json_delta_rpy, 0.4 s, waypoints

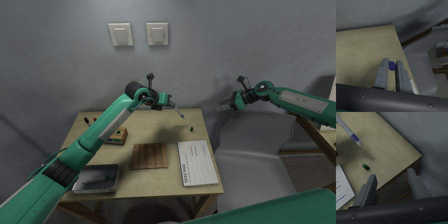R 625 -390 884, 39 64 -66, 80 -59 -10, 54. L 638 -137 931, 28 -69 -67, -61 -67 43, 13. Base. Head -12 46. Camera 134 -19 1416, 68 -14 -72, -20 -98 0

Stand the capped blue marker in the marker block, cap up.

{"right": {"position": {"x": -2.2, "y": -7.5, "z": 0.5}, "rotation": {"roll": -4.4, "pitch": 4.6, "yaw": -15.0}, "grip": 0.59}, "left": {"position": {"x": -2.2, "y": 103.5, "z": 14.7}, "rotation": {"roll": 10.3, "pitch": 1.3, "yaw": 8.2}, "grip": 0.00}}
